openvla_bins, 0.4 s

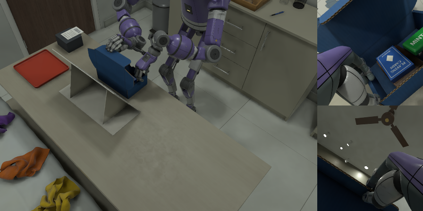R -235 -271 1392, -66 64 -39, -5 -56 -83, 0, tips 16 39 124, 20 52 125, 4 52 126, -12 52 121. L -84 -159 1472, -4 65 76, 76 -47 44, 30, tips 15 -25 125, 21 -70 125, 4 -70 125, -13 -70 122. Base. Camera 1121, 3 -64 -77

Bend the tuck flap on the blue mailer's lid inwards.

125 140 138 128 128 128 0 127 125 129 128 130 129 128 129 128 128 130 128 128 128 128 128 128 128 75 128 129 128 128 128 128 128 128 128 128 128 128 128 128 128
